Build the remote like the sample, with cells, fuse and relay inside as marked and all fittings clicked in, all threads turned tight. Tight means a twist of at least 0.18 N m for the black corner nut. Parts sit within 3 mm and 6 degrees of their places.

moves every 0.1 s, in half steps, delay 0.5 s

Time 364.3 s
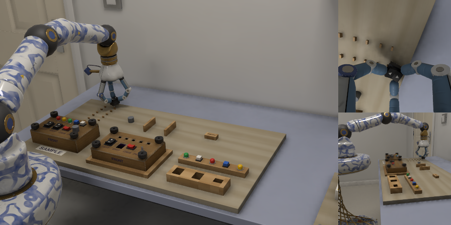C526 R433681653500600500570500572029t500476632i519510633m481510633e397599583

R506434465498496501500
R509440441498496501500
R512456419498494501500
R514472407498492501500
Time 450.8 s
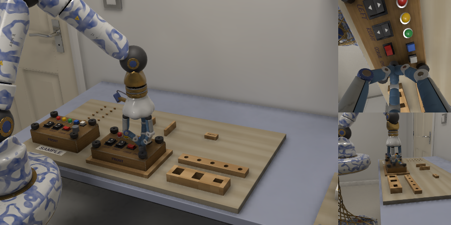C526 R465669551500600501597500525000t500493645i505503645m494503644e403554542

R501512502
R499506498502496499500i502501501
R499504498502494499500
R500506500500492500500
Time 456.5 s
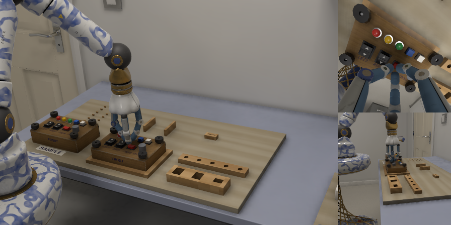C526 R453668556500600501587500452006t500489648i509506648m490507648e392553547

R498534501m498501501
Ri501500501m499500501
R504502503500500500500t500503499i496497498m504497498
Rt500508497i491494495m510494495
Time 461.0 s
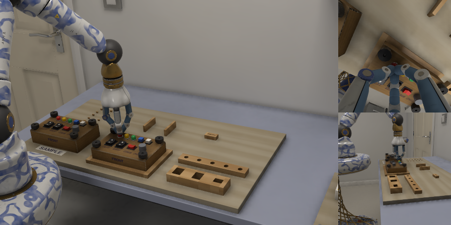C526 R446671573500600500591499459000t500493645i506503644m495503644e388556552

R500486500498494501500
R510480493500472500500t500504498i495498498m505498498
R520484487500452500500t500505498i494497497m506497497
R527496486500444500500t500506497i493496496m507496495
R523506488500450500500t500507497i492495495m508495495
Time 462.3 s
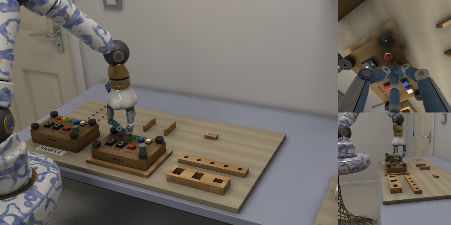C526 R452671570500600500600500502000t500493645i506503644m494503645e394555549

R497520499
R498502501
R503482496
R520480487i496498499
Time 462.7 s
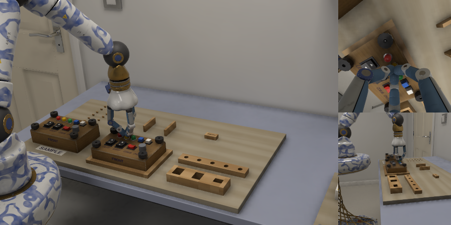C526 R452672570501600500600499502000t500492645i506502642m493503644e394555550

R534490480t500504498i494497498m506497497
R528510485t500505497i493496497m507496496
R511524494t500506497i492496496m508495495
R500528500t500498501i502502502m498501502
R497526499i503502503
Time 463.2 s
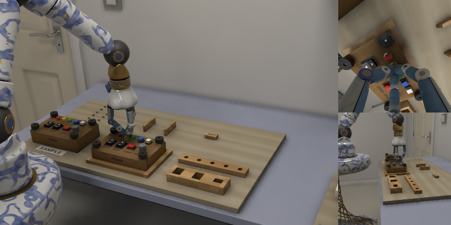C526 R452670570500600500600500502000t500492646i507503644m493504645e393554549

R499526498t500501499i501501501m502500499
Rt500504498i498499500m507497496
Rt500505498i496498499m508496495
Rm508496495
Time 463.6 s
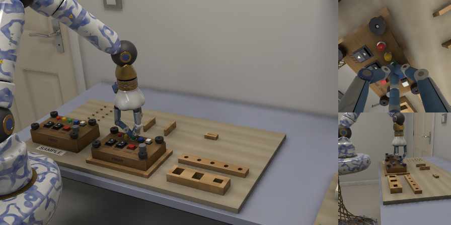C526 R457671567500600500600500502000t500492645i505503644m493503645e397556549

R499520498t500506498i494497499m509495495
R499506498t500507497i493496498m510495494
R499490498t500508497m511494494
R499478498t500508496i491495496m512493493
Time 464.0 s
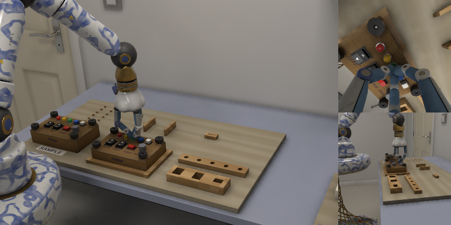C526 R457672567501600501600499502000t500491645i505503642m492504646e398556550

R498470501m511494493
R498480501t500498501i503501502m498501501
R500492500
Ri502501502
hold
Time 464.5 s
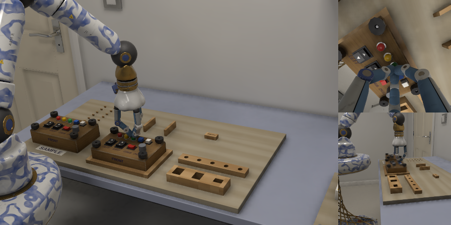C526 R457670567500600500600500502000t500493645i506503644m494504645e397556549

hold
hold
R500502500
hold
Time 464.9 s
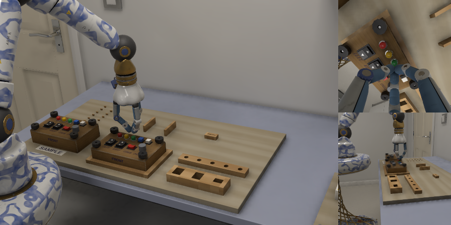C526 R457667567500600500600500502002t500491646i508504646m492504646e396554547

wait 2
Rt500493499i506503500m494504500
Rt500490500
Rt500481505i513508505m487508505
Rt500481505i513508505m487508505
Rt500480504i513508504m487508504
Rt500480502i514508503m486508503
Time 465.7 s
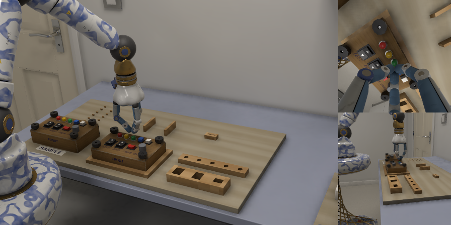C526 R457667567500600500600500502002t500491646i508504646m492504646e396554547

Rt500480501i514508502m486508502
Rt500480499i514508501m486508501
Rt500480498i514508501m486508501
Rt500482498i514508500m486508500
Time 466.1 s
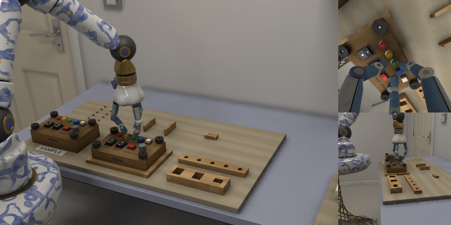C526 R457667567500600500600500502033t500472650i520511650m480512650e396554547

Rt500488498i514508499m486508499
Rt500490499i514508498m486508498
R498496501500498500500t500492499i514508497m486508497
R495476498500492500500t500493499i514508496m486508496
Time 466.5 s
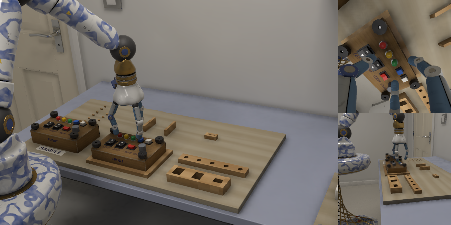C526 R457667567500600500600500502074t500447652i536520653m464521653e396554547

R489456492500480500500t500492498i513507496m488507496
R474460480500454500500t500492497i510506496m490505496
R460472471498428501500m494503497
R452482469498414501500t500498499
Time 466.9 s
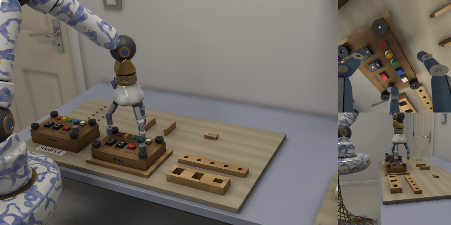C526 R457667567500600500600500502113t500428649i552530653m447531653e396554547

R450488465498410501500t500501500
R450490465498410501500t500502501
R451490467499412503500
R451492467499414503500t500501500
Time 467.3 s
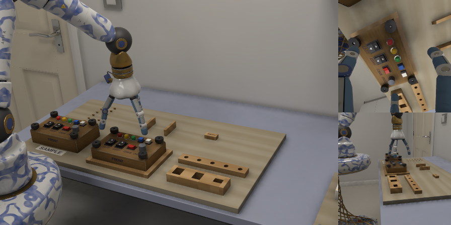C526 R455661566501600500599499514140t500419648i567538649m433539649e393549540

R454492468498418501500
R464492474498434501500
R475494484498456501500
R489498492498478501500
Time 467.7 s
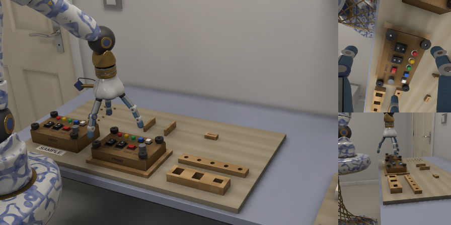C526 R443657557501600500564500577142t500417646i571541647m429541647e389543523

R496500497
hold
hold
hold
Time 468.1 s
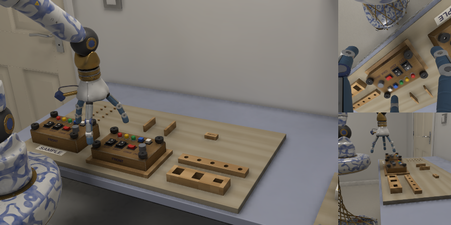C526 R434655550501600500509500600142t500418646i571541647m429541646e386541509

hold
hold
hold
hold
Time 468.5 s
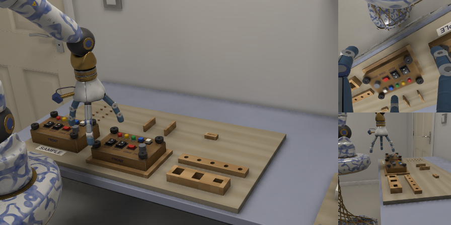C526 R432655549500600499499501600142t500418646i571541647m429541646e386540507

hold
hold
hold
hold
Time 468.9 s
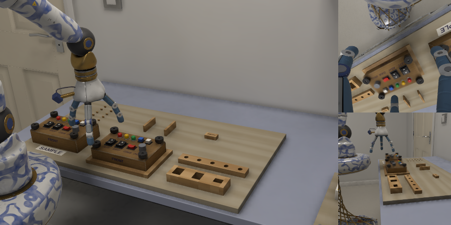C526 R432655549500600499500501600142t500418646i571541647m429541646e386540507

hold
hold
hold
hold
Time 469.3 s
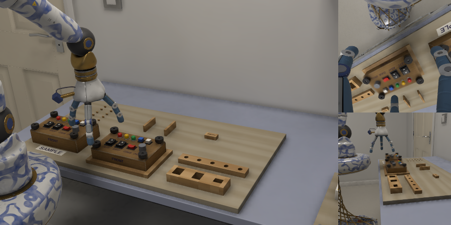C526 R432655549500600499500501600142t500418646i571541647m429541646e386540507

done
